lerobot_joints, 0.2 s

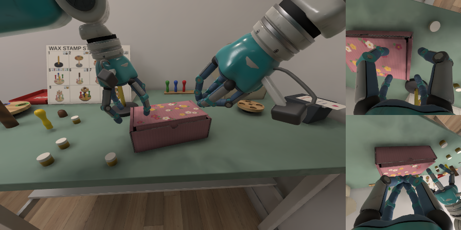R joints 74 55 -75 137 47 -67 43, 393 -83 1006, 48 40 -78, 29 76 58, 2, tips 0 -8 122, 7 0 124, 0 8 122, -7 0 123. L joints 66 37 -58 103 73 -90 43, 449 89 961, 10 -16 -98, -84 51 -17, 80, tips 0 47 123, 47 0 123, 0 -46 123, -46 0 123. Torso joints 483. Base. Head -3 30. Camera 167 -5 1101, 86 -5 -50, -5 -100 0
{"right_j1.pos": 73.6, "right_j2.pos": 54.6, "right_j3.pos": -74.7, "right_j4.pos": 137.4, "right_j5.pos": 46.5, "right_j6.pos": -67.0, "right_j7.pos": 42.7, "right_grip.pos": 2, "right_thumb_x.pos": 0.0, "right_thumb_y.pos": -7.7, "right_thumb_z.pos": 121.9, "right_index_x.pos": 6.9, "right_index_y.pos": 0.0, "right_index_z.pos": 124.1, "right_middle_x.pos": 0.0, "right_middle_y.pos": 7.9, "right_middle_z.pos": 122.3, "right_ring_x.pos": -7.1, "right_ring_y.pos": 0.0, "right_ring_z.pos": 123.2, "left_j1.pos": 66.0, "left_j2.pos": 36.9, "left_j3.pos": -57.7, "left_j4.pos": 103.5, "left_j5.pos": 72.5, "left_j6.pos": -89.7, "left_j7.pos": 42.5, "left_grip.pos": 63, "left_thumb_x.pos": 0.0, "left_thumb_y.pos": 47.1, "left_thumb_z.pos": 122.9, "left_index_x.pos": 46.8, "left_index_y.pos": 0.0, "left_index_z.pos": 123.3, "left_middle_x.pos": 0.0, "left_middle_y.pos": -45.8, "left_middle_z.pos": 123.0, "left_ring_x.pos": -45.9, "left_ring_y.pos": 0.0, "left_ring_z.pos": 123.2, "t1.pos": 483.1, "forward.pos": 0.0, "left.pos": 0.0, "turn_left.pos": 0.0, "pan.pos": -3.1, "tilt.pos": 30.0}

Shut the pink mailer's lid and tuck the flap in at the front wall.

{"right_j1.pos": 73.6, "right_j2.pos": 54.7, "right_j3.pos": -74.7, "right_j4.pos": 137.5, "right_j5.pos": 46.5, "right_j6.pos": -67.0, "right_j7.pos": 42.7, "right_grip.pos": 0, "right_thumb_x.pos": 0.0, "right_thumb_y.pos": -4.6, "right_thumb_z.pos": 120.3, "right_index_x.pos": 1.2, "right_index_y.pos": 0.0, "right_index_z.pos": 121.4, "right_middle_x.pos": 0.0, "right_middle_y.pos": 4.3, "right_middle_z.pos": 120.8, "right_ring_x.pos": -2.5, "right_ring_y.pos": 0.0, "right_ring_z.pos": 121.0, "left_j1.pos": 60.3, "left_j2.pos": 43.4, "left_j3.pos": -54.4, "left_j4.pos": 107.7, "left_j5.pos": 75.2, "left_j6.pos": -86.1, "left_j7.pos": 38.9, "left_grip.pos": 63, "left_thumb_x.pos": 0.0, "left_thumb_y.pos": 46.6, "left_thumb_z.pos": 123.0, "left_index_x.pos": 46.7, "left_index_y.pos": 0.0, "left_index_z.pos": 123.4, "left_middle_x.pos": 0.0, "left_middle_y.pos": -45.9, "left_middle_z.pos": 123.3, "left_ring_x.pos": -46.8, "left_ring_y.pos": 0.0, "left_ring_z.pos": 123.4, "t1.pos": 483.1, "forward.pos": 0.0, "left.pos": 0.0, "turn_left.pos": 0.0, "pan.pos": -3.0, "tilt.pos": 30.0}
